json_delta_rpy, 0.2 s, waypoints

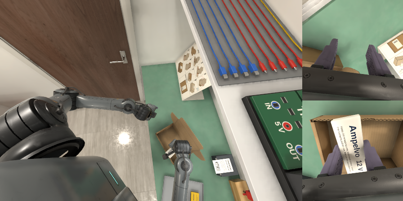R 325 -42 112, -1 -1 -100, 2 100 -1, 43. L 381 226 160, 43 4 -90, 87 26 42, 59. Base. Camera 199 43 970, 26 29 -92, 75 -67 0

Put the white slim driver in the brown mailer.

{"right": {"position": {"x": 31.8, "y": 48.3, "z": -3.1}, "rotation": {"roll": 0.4, "pitch": -0.3, "yaw": -5.8}, "grip": 0.40}, "left": {"position": {"x": -0.3, "y": -0.4, "z": -0.2}, "rotation": {"roll": -0.1, "pitch": 0.1, "yaw": 0.0}}}
